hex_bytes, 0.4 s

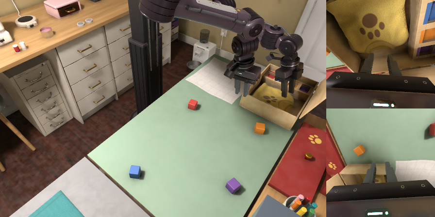R 298 603 673, 18 98 -1, -75 14 65, 22. L 524 666 738, 22 95 -24, 85 -6 52, 34. Base. Camera 759, -1 72 70, 100 1 0

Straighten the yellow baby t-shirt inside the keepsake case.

800800800800800800CC07B17D688779F7F65A6B1D800800800
